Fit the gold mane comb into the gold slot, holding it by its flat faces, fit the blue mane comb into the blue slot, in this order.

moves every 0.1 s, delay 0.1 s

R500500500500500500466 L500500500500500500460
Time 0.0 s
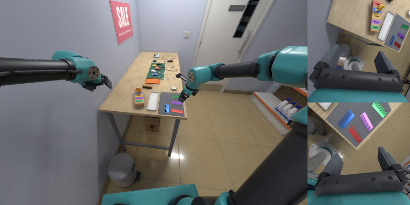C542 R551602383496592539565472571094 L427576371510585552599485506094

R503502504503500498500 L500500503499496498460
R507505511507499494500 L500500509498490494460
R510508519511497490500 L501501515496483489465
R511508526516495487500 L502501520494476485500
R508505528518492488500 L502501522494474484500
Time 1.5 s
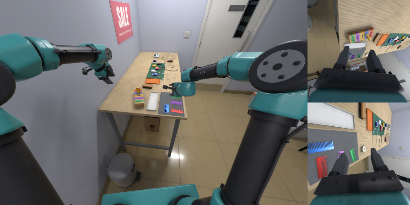C542 R529609411465554576491417555060 L432581400518590539497461592048

R459507496506475496500 L505506516493478488500
R456511492506471496500 L506506519491475486500
R465516488503471495500 L507507519491474486500
R478520487499474494500 L508508519491474487500
R489522486495477492500 L508509518490474486500
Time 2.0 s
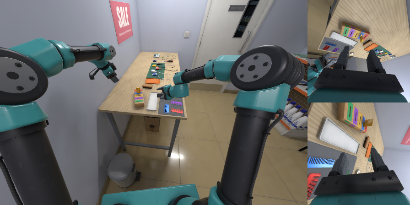C542 R510616406436555554460416537060 L435584410524591534447482583048

R496524486493479489500 L508509519489473486500
R501525486492480487500 L508509519489473487500
R506525488491481485500 L509510518489473487500
R512525490490482481500 L509511518488472486500
R517523493491485479500 L509511517488473486500
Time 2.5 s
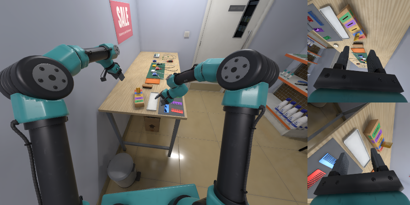C542 R511630399440578519428437528060 L440590420531590529412516545048

R520520497492487477500 L509511517488474487500
R524517500493489474500 L510511517487473487500
R526513506495491472500 L510512516486473487500
R527507511497493471500 L510512515486474487500
R523503512499495475500 L511513516485474488500
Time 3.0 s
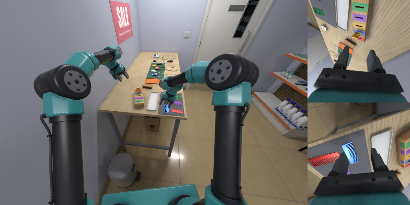C542 R524638400481598500403482517060 L445596429540588524410544491048

R517500510501496481500 L511513515485474488500
R509499507501498489500 L511513514484475488500
R503500503501500496500 L510513513484475488500
L511514513483475488500
L510514512483475489500
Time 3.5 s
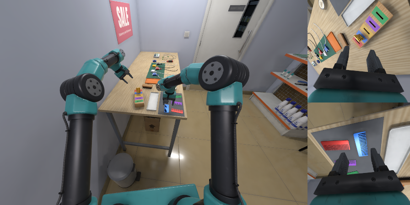C542 R529638403500600500401500514060 L452603437550585519439550438048

R499500500 L511515512482476489500
L512514511482476489500
L511515510481476489500
L512515509480476489500
L512515509480477489500
